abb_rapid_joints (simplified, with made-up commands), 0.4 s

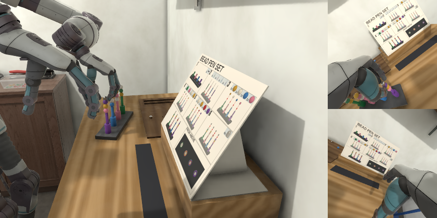R joints 67 85 -75 136 -136 60 -118, 488 -348 289, 0 0 -100, 100 0 0, 119, tips 21 -14 152, 30 130 154, 6 130 155. L joints 64 46 -88 134 21 -90 91, 472 71 177, -1 -2 -100, -100 -6 1, 21, tips 21 -38 153, 34 -79 154, 9 -79 154. Torso joints 565. Base. Camera 720 -845 482, -1 93 -37, 100 1 -1
T_ROB_R: MoveAbsJ [66.7,85.4,-74.7,135.9,-135.5,60.4,-117.6], v10, fine, tool0;
T_ROB_R: g_MoveTo 119.0;
T_ROB_R: Set_thumb [21.3,-13.6,151.9];
T_ROB_R: Set_index [29.9,129.6,153.6];
T_ROB_R: Set_middle [5.7,130.3,154.5];
T_ROB_L: MoveAbsJ [63.6,45.6,-87.7,133.5,21.2,-89.8,91.2], v10, fine, tool0;
T_ROB_L: g_MoveTo 21.0;
T_ROB_L: Set_thumb [20.9,-37.6,153.0];
T_ROB_L: Set_index [33.9,-78.8,154.4];
T_ROB_L: Set_middle [9.5,-79.3,154.1];
Set_torso [565.3];
Set_base [0.0,0.0,0.0];

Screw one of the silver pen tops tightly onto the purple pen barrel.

T_ROB_R: MoveAbsJ [66.7,85.4,-74.7,136.0,-135.6,60.5,-117.5], v10, fine, tool0;
T_ROB_R: Set_thumb [21.2,-13.5,151.9];
T_ROB_R: Set_index [30.0,129.5,153.6];
T_ROB_L: MoveAbsJ [62.3,39.3,-86.3,131.6,21.7,-106.6,106.9], v80, fine, tool0;
T_ROB_L: g_MoveTo 21.6;
T_ROB_L: Set_thumb [20.9,-38.2,153.0];
T_ROB_L: Set_index [33.9,-79.3,154.6];
T_ROB_L: Set_middle [9.5,-79.2,154.1];
Set_base [0.2,0.0,0.0];
